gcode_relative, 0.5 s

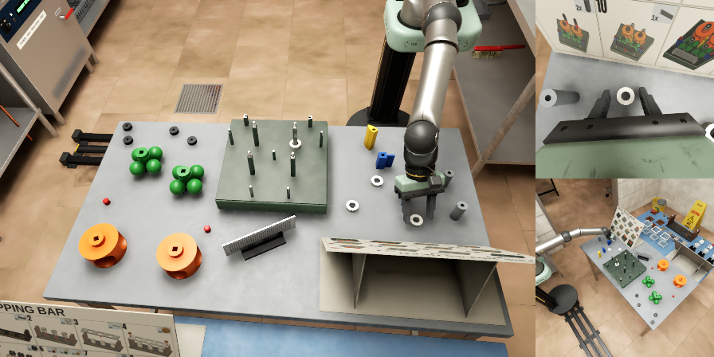R 868 -96 29, 48 13 -87, 26 -97 0, 52. Base. Camera 1370 -386 912, -56 -11 -82, -10 99 -7

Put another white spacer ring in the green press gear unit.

G91 G1 X0.8 Y-0.1 Z-9.1 A0.0 B0.0 C0.0 S22.7
